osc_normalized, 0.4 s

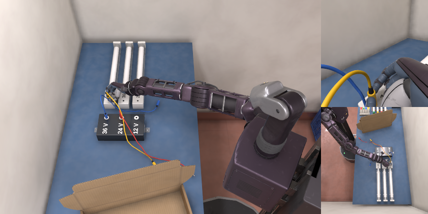R 740 -140 60, 39 62 -69, 87 -50 4, 3, tips 15 27 91, 16 46 93, 6 38 53, -8 36 47, -19 36 43. Base. Camera 74 487 1211, 31 -50 -81, -86 -51 -1

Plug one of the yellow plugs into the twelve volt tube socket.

[-0.006, 0.002, -0.026, 0.000, 0.000, 0.000, 1.00, 0.013, 0.043, -0.037, 0.019, -0.038, -0.045, 0.000, 0.000, 0.000, 0.000, 0.000, 0.000, 0.000, 0.000, 0.000, 0.000, 0.000, 0.000]
